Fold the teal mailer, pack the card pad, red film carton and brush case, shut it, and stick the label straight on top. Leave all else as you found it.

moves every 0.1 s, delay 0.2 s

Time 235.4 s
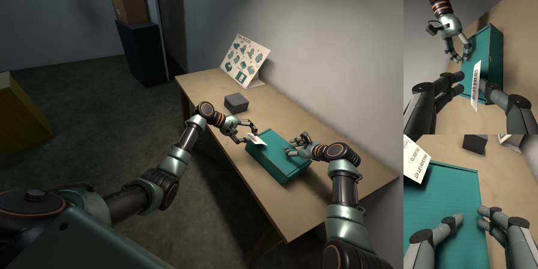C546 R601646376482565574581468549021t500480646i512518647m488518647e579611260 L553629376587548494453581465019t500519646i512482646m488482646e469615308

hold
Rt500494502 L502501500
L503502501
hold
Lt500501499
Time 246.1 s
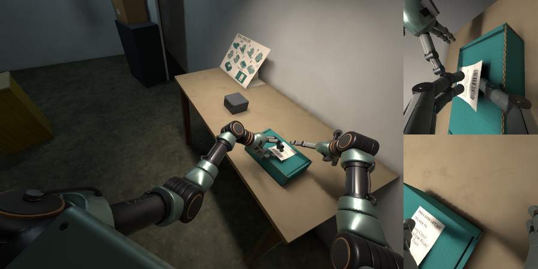C546 R621646366506583555590519460126t500403631i512596634m488596634e583606262 L580643365587550498453581465020t500519646i512482646m488482646e486612299

hold
R499507499
R500515500
R500519500
R501516500
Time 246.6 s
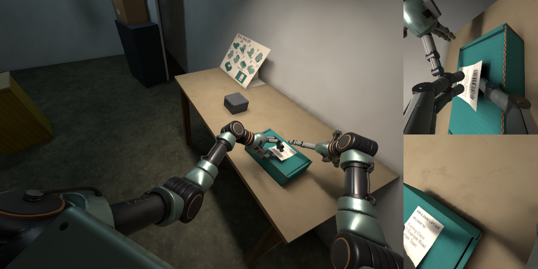C546 R621648366506583555590519460126t500398625i512602629m488602629e583606262 L580643365587550498453581465020t500519646i512482646m488482646e486612299

R500513499
R499510499
R499509498
R499508499 Lt500500499
R499509499
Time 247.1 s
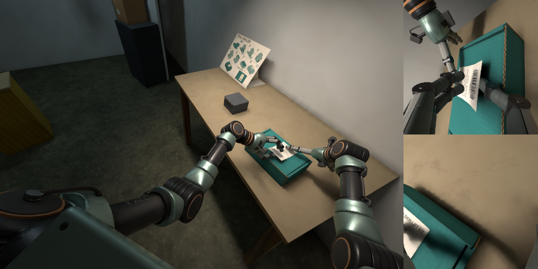C546 R621656366506583555590519460126t500398625i512602629m488602629e583606262 L580643365587550498453581465020t500519646i512482646m488482646e486612299

R499509498t500501500
hold
R500507498
hold
hold
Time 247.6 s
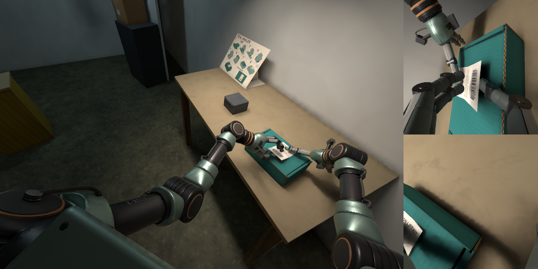C546 R621658367505582557589522461126t500398625i512602629m488602629e583606262 L581643366587549499453581465020t500519645i512482646m488482646e487612299

hold
hold
Rt500501501
Lt500500501
hold
Rt500501501
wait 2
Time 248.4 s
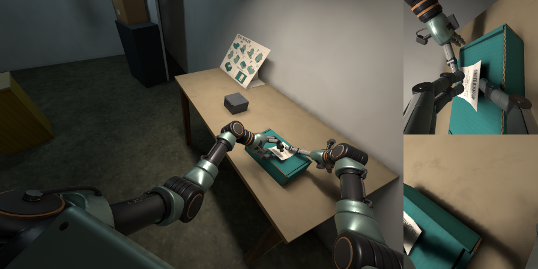C546 R621658367504582557589523461126t500397625i512602629m488602629e584606263 L581643366587550499453581465020t500519646i512482646m488482646e487612299

R500507498
R499509498
R499511497t500502502 Lt500499499
R500513497
R500513497497500496500t500503502
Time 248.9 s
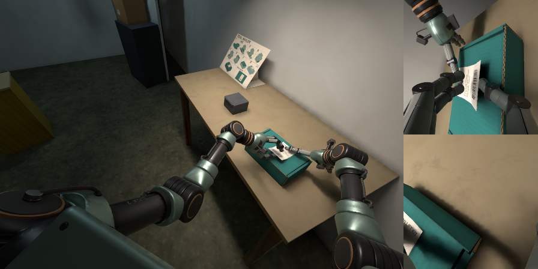C546 R621658367504582557589523461126t500397625i512602629m488602629e584606263 L581643366587550499453581465020t500519646i512482646m488482646e487612299

hold
Lt500501500
Rt500504502
R500512497 L499500500
Rt500504502 L498500499
